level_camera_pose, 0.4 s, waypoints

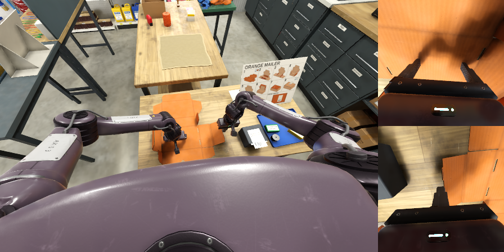R 216 708 333, 1 100 1, -99 1 -13, 0. L -83 748 289, -3 98 22, -99 0 -13, 104. Base. Head -9 63. Camera 765, 0 89 45, 100 0 0
R554677333501600501401501487000 L479687322497598522401500487104 B500500500 E500500

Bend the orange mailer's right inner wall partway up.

R541676332500600500401500487000 L480691322497598521401500486104
